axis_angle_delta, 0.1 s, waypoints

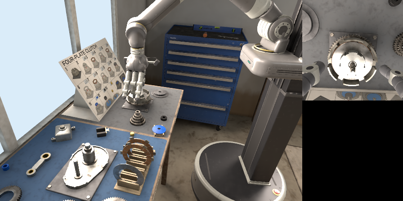R 682 155 92, -4 2 -100, 15 99 2, 108, tips 0 -67 176, 30 122 159, 0 64 178, -30 123 159. Camera 548 1079 570, 6 -86 -51, -99 -10 4

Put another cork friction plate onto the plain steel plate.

position: -0.1 -0.1 5.4; rotation: 0.17 -0.99 0.03 0.5; gripper: 10.8; thumb: 0.0 0.0 0.0; index: 0.0 0.4 -0.3; middle: 0.0 0.0 0.0; ring: 0.0 0.3 -0.3
